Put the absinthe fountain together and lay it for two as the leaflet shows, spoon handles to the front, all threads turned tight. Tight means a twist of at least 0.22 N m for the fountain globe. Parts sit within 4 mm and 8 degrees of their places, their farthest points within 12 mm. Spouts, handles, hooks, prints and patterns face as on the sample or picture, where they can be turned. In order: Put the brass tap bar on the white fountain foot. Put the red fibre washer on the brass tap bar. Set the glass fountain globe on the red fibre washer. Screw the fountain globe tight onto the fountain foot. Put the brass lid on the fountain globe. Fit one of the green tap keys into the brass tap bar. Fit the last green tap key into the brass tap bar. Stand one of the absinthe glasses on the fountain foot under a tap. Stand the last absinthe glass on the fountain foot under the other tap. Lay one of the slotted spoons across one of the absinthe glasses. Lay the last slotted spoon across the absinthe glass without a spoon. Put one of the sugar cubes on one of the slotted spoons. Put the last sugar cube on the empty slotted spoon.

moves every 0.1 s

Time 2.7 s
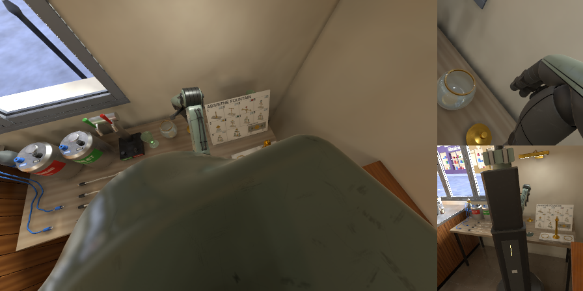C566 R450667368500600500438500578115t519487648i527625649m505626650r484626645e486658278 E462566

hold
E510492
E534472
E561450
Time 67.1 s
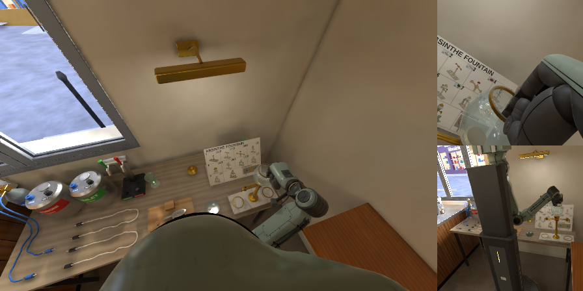C550 R559662336497595531488469594000t527553596i522564651m507553590r487548580e512666253 E482550

R469500513i501494498
R478500525i501495499
R488500531i501494498
R501500531i501495498
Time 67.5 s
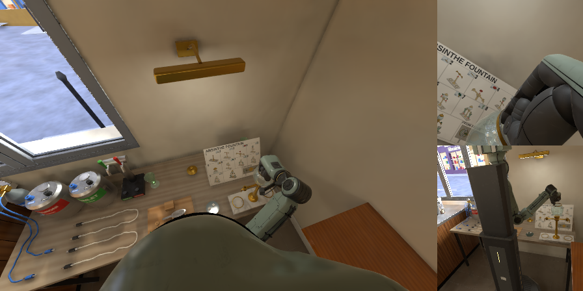C550 R553662347497595530488470595000t527553596i523556648m507553590r487548580e509666255 E482550

R512500528i501496499
R522500519i500499500
R531500508
R533500492i499504501
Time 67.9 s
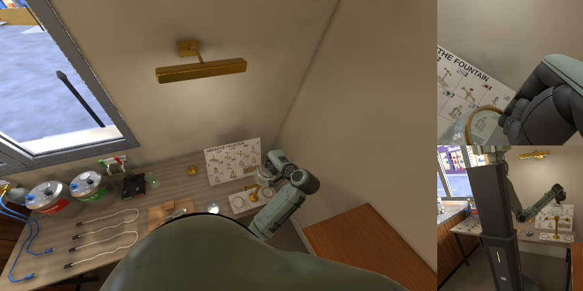C550 R564663353496595530487470594000t527552597i524551647m507553590r487548580e518664261 E482550

R527500477i499505502
R514500468i499505502
R501499466i499505502
R488500471i499504501
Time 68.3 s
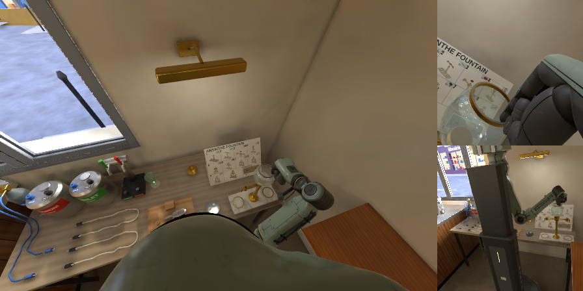C550 R567663340496595531488469594000t527553596i523561650m507553590r487548580e519664257 E482550

R477500478i500501500
R470500490i500501500
R467500504
R472500518i500497499
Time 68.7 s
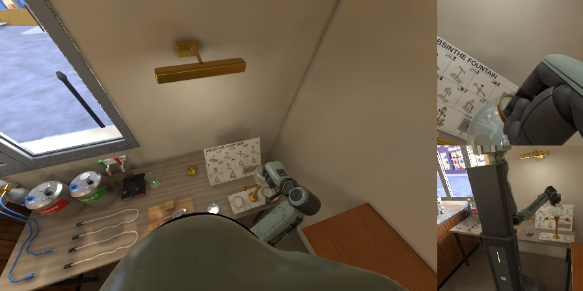C550 R555663339497595531488469594000t527553596i522566651m507553590r487548580e509667252 E482550

R482500528i501495499
R495500533
R505501532i501495498
R516501525i500497499
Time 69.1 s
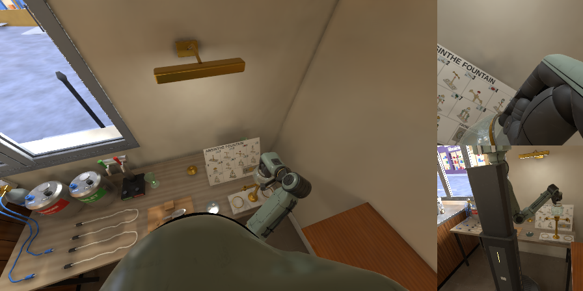C550 R555663351496595530488470595000t527553596i524552647m507553590r487548580e511666258 E482550

R526500516i500499500
R532500501i500502501
R532500486i499504501
R523500474i499505501
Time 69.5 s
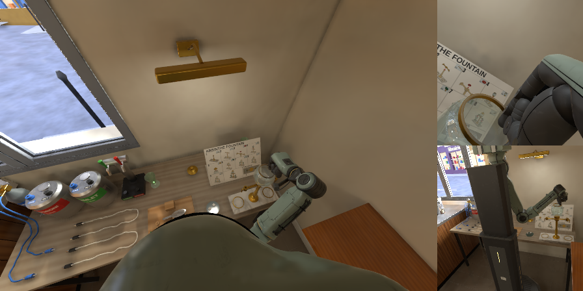C550 R567663349496595530487469594000t527553596i524551646m507553590r487548580e519663261 E482550

R510499467i499508502
R495500467i499506502
R484500472i499505502
R475500483i500494498
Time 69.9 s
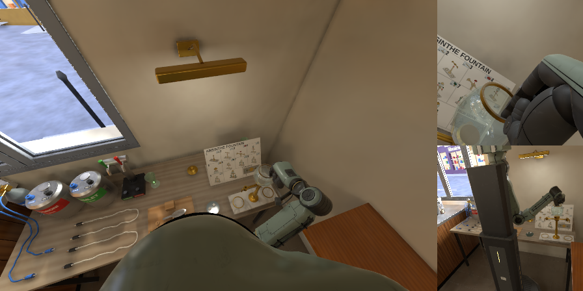C550 R564663337497595531488469594000t527553596i522565651m507553590r487548580e515665254 E482550

R468500496i501491497
R469500511i502489496
R474500522i502488496
R486500529i502487495
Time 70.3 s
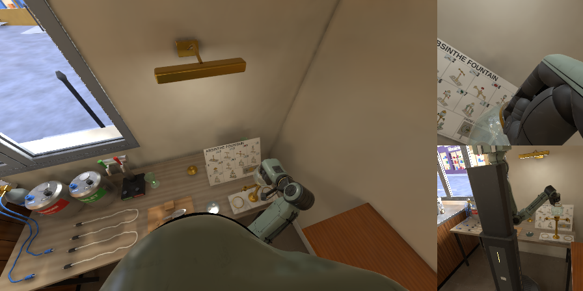C550 R553663343497595530488469594000t527553596i523560649m507553590r487548580e508667252 E482550

R497500532i502487495
R509500529i501493497
R521500523i501497499
R531500509i500500501
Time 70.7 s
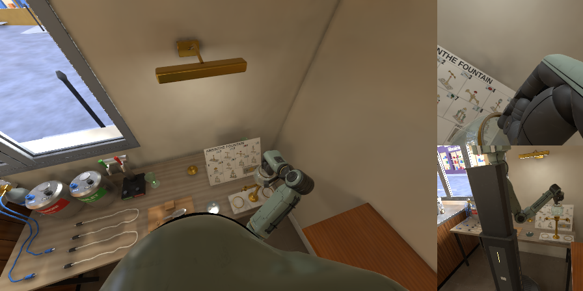C550 R560663354496595530487470594000t527553596i525548645m507553590r487548580e516665260 E482550

R534500494i499505503
R527500479i499507503
R517498471i499505502
R501495471i499504501
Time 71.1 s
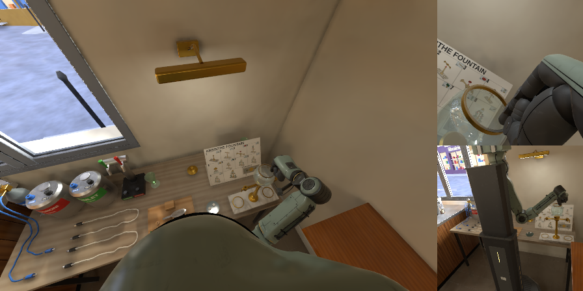C550 R569663345496595531488469594000t527552597i524557649m507553590r487548580e520664260 E482550

R487492476i499503501
R483489486i499502501
R484488497
R490492502i500499500
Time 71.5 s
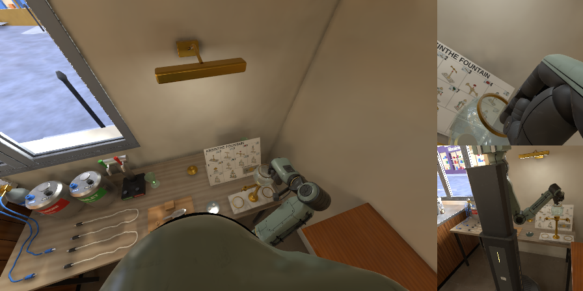C550 R562658340496595531488469594000t527553596i523559649m507553590r487548580e516665256 E482550

Ri500499500
hold
hold
R500500499
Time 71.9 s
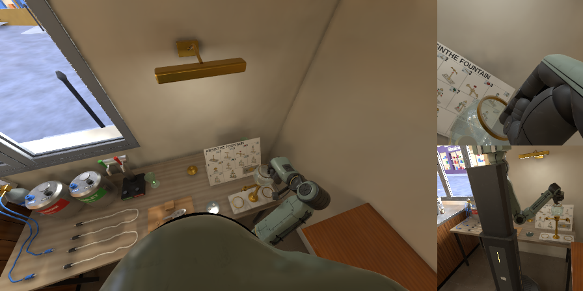C550 R562658340496595530488469594000t527553596i523557649m507553590r487548580e516665257 E482550

hold
R499500499
R500500499
R500500499
hold
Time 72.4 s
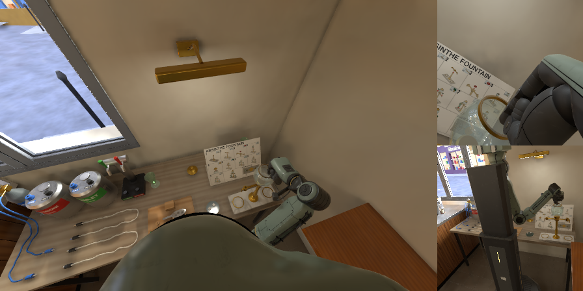C550 R562658339496595531488469594000t527553596i523558649m507553590r487548580e516665256 E482550

hold
R493506498
R485513498
R478512504
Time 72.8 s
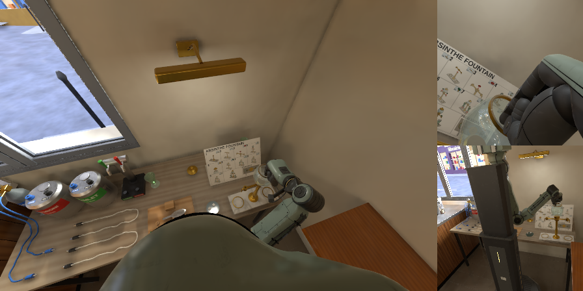C550 R558662339496595530488469594000t527553596i523558649m507553590r487548580e512666254 E482550

R475507513
R484504524
R496502531
R510502529
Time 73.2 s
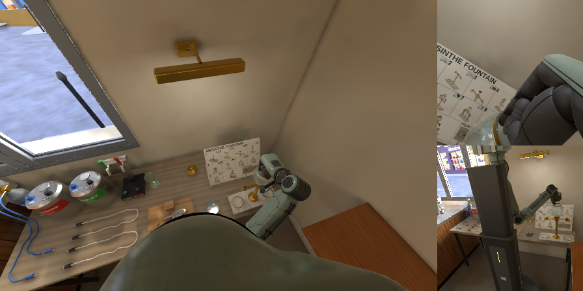C550 R554663350496595530488470594000t527553596i524554647m507553590r487548580e510666257 E482550

R521501523i500502501
R528500510
R531500496i499505502
R528500481i499507502
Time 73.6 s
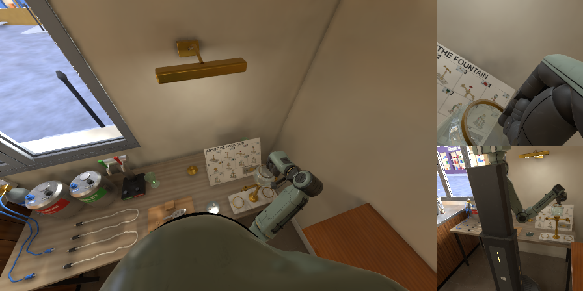C550 R566663351496595530487470594000t527552597i524554648m507553590r487548580e519664261 E482550

R520499471i498507502
R505499467i499506502
R491499468i499505502
R479499476i499502501
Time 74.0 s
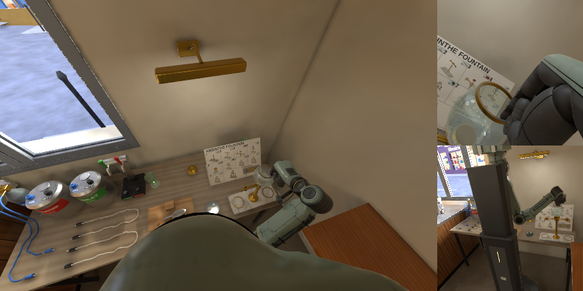C550 R565663338496595531488469594000t527553596i522563651m507553590r487548580e516665255 E482550

R471499487i500499500
R472495504i500499500
R479491518i501495499
R490488521497502500500i500497499
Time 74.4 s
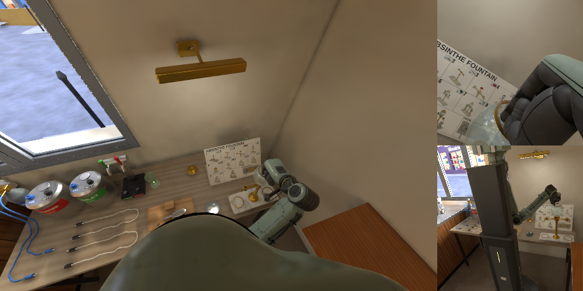C550 R555661341497595530488470595000t527553596i523560650m507553590r487548580e510666254 E482550

R500488518493506501500i501496499
R505490512490509501500
R506491508487510500500
R506491506486511500500
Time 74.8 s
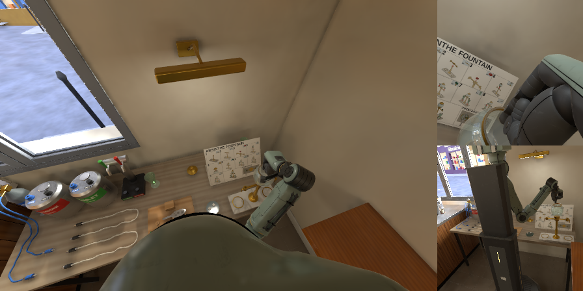C550 R557656345499599513502487599000t527553596i523558649m507553590r487548580e516664263 E482550

R506492505487511500500
R506494503490508500500
R505495502493505500500
R503497501497503499500
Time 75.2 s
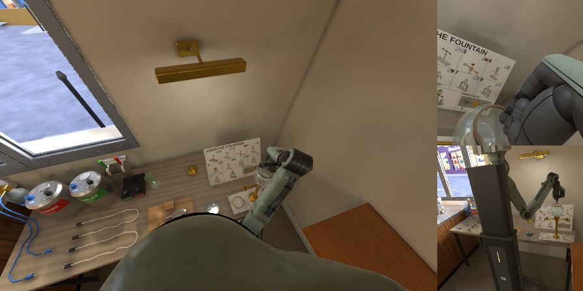C550 R559654346500600500513500599000t527553596i523558649m507553590r487548580e522660272 E482550

hold
R499500499500500500500
hold
hold
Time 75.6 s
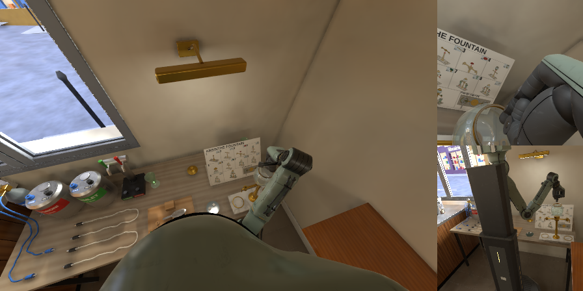C550 R559654346500600500513500599000t527553596i523558649m507553590r487548580e522660272 E482550

Rt500502507i499510503m500500505
Rt498491534i498532505m499502523
Rt494462550i502550503m499526548
Rt494440539i504553497m500564550
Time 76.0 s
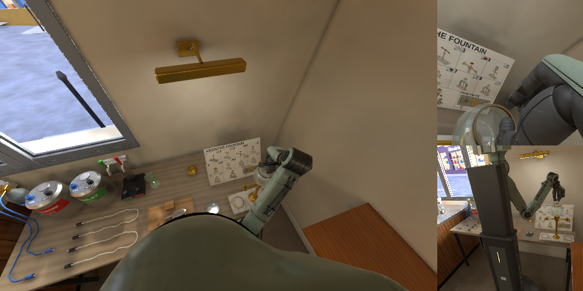C550 R559654346500600500513500599033t523530642i523599654m506567631r487548580e522660272 E482550

Rt496449516i507534495m501560531
Rt498471500i506518496m502541509
Rt499488498m501518500
hold
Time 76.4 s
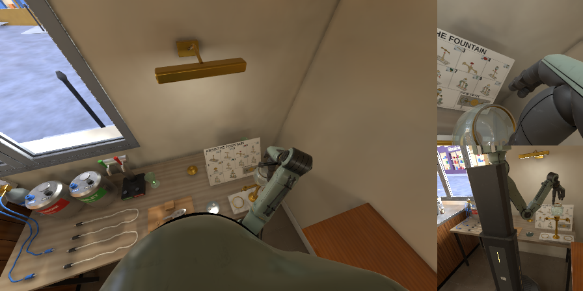C550 R559654346500600500513500599115t519488648i530624650m508623650r487548580e522660272 E482550

hold
hold
R500506500t500506501i500498500m500497500
R500513500t500509501i500495500m500493500
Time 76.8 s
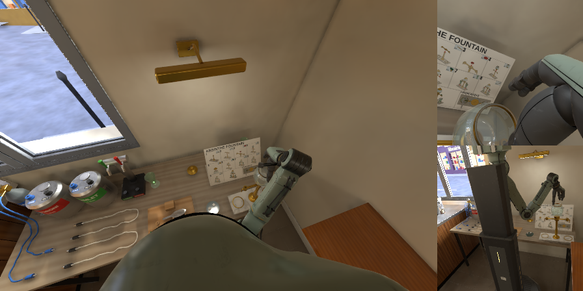C550 R559656346500600500513500599112t519491648i530621651m508623649r487548580e521660272 E482550

R500515500i501493500m500491500
R500513500t500505500i501494499
R500512500t500505500i500495498m500494500
R500510500i500504499m500497500r500500499
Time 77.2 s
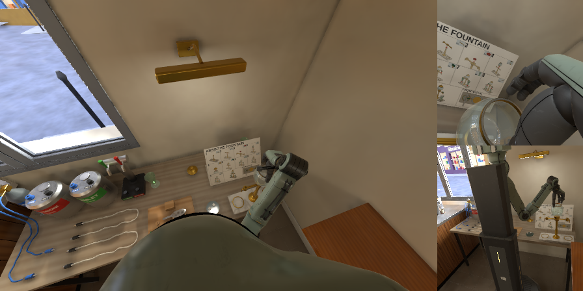C550 R559662346500600500513500599095t520499649i531612650m508614649r487548580e518662268 E482550

R500506500t500514501i500500501m500492500r500500497
Rt500502500i500499500m500499500r499500500
Rt500507500i500493500m500496500r500500499
Rt500494499i500499499m500502500r500500501
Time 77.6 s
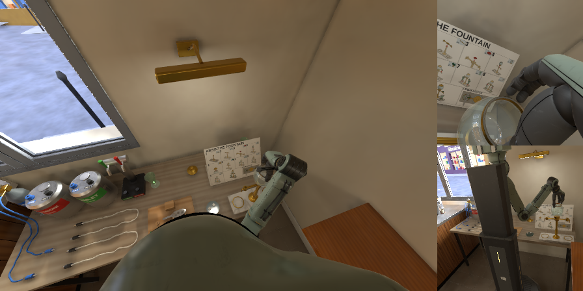C550 R559663346500600500513500599084t520507649i531610650m508610649r487548579e518662268 E482550

hold
hold
Rt500498500
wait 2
Rt500505500i500496500m500496500
Rt500506500i500494500m500495500
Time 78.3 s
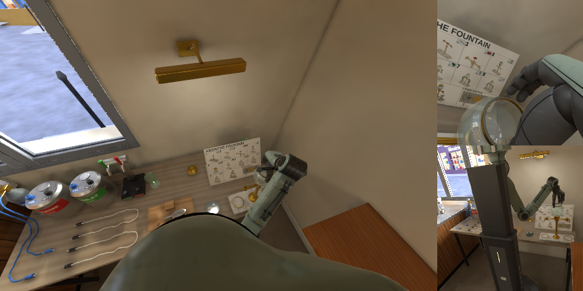C550 R559663346500600500513500599090t519502649i531611650m508611649r487548579e518662268 E482550

Rt500506500i500494500m500495500
Rt500505500i500494500m500495500
Rt500505500i500494500m500495500
Rt500505500i500494500m500495500
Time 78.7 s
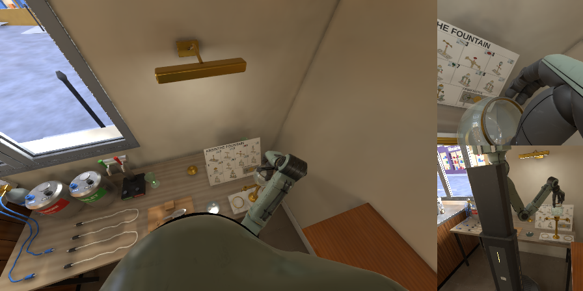C550 R559663346500600500513500599076t519508648i531602650m508604649r487548579e518662268 E482550

Rt500499500i500494500m500495500
Rt500503500i500499500m500499500
Rt500509500i500497500m500497500r500500498
Rt501516500i500495500m500495500r500500496
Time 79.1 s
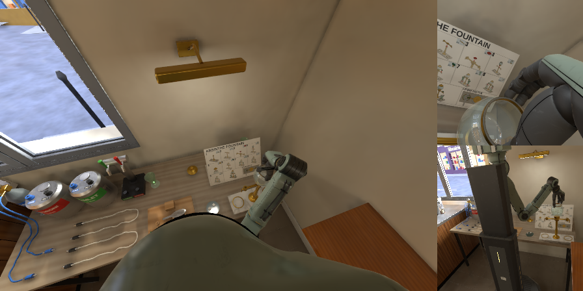C550 R559663346500600500513500599074t519508648i531601650m508602650r487549579e518662268 E482550

Rt501517499i499493500m500494499
Rt501517499i499492500m500492499r500500497
Ri499491500r500500497
Rr500500497
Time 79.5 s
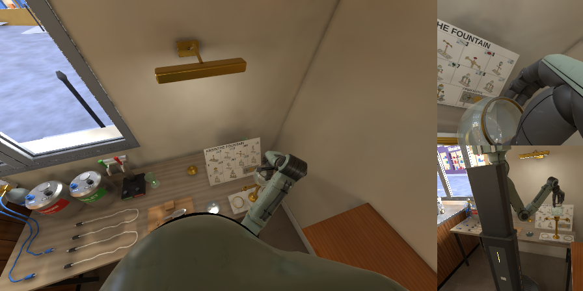C550 R559663346500600500513500599072t520510649i531600650m508602650r487549574e518662268 E482550

Rt500516499r500501497
R501500501500502500500r500501497
R501500501500505500500
R500500500500509500500r500501497
